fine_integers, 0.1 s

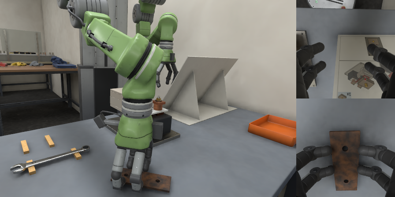R 640 -122 4, 0 0 -100, -78 63 0, 37, tips 19 -27 131, 18 26 130, -18 26 130, -18 -27 130. L 259 179 139, 0 0 -100, -20 98 0, 71, tips 18 44 147, 18 -43 146, -18 -44 147, -18 44 146. Base. Camera 948 -262 271, -86 45 -25, 46 89 5
64049,-12210,401,13495,-28336,9,3747,1855,-2725,13069,1842,2622,13045,-1842,2620,13049,-1842,-2657,13032,25910,17893,13933,3185,-31225,43,7126,1839,4379,14663,1842,-4347,14648,-1842,-4378,14651,-1842,4357,14647,0,0,0

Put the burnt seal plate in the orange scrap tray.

64003,-12288,1587,13491,-28342,22,2293,1855,-2422,12871,1842,2131,12894,-1842,2097,12816,-1842,-2057,12832,25884,17889,13945,3186,-31231,42,7200,1839,4398,14664,1842,-4374,14649,-1842,-4359,14647,-1842,4387,14648,5,-1,0
